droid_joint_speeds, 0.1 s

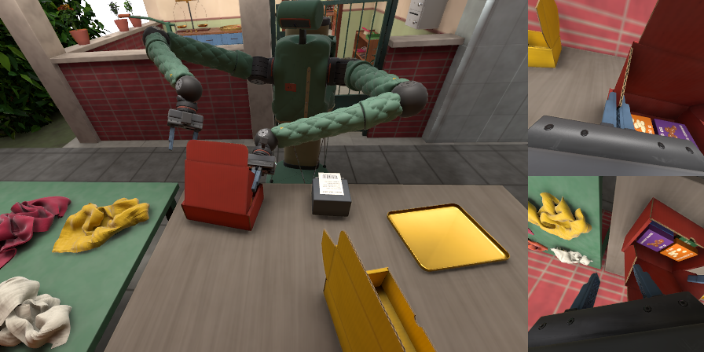R joints 129 50 -127 108 72 -50 28, 878 -292 209, 70 4 -71, -45 80 -40, 60. L joints 98 24 -106 102 17 -74 101, 927 -38 118, 96 0 -27, 0 -100 0, 2. Torso joints 459. Base. Camera 1466 176 635, -74 -23 -63, -25 97 -6

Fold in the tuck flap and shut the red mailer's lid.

[-0.14, -0.25, 0.37, -0.62, 1.15, -0.65, -1.83, 0.45, 0.01, 0.00, 0.01, 0.00, 0.01, 0.00, -0.01, 0.99, -0.008, 0.000, 0.000, 0.00]
